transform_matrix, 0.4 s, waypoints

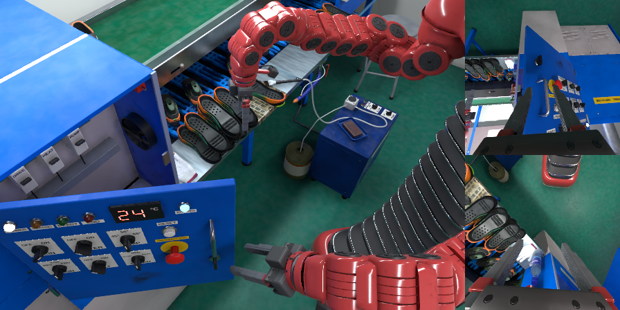R 655 -169 1169, 0 0 -100, 0 100 0, 80. L 725 315 1258, 57 -49 -66, 65 76 0, 43. Camera 781 582 1924, -8 -62 -78, -99 12 0
right matrix: -1.000 0.000 -0.002 0.655 0.000 1.000 0.000 -0.169 0.002 0.000 -1.000 1.169; gripper: 0.080
left matrix: -0.504 0.646 0.573 0.725 0.424 0.763 -0.488 0.315 -0.753 -0.003 -0.658 1.258; gripper: 0.043

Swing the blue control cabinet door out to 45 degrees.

right matrix: -1.000 0.000 -0.001 0.655 0.000 1.000 0.000 -0.169 0.001 0.000 -1.000 1.169
left matrix: -0.498 0.646 0.578 0.677 0.422 0.763 -0.489 0.335 -0.758 0.001 -0.653 1.266; gripper: 0.080
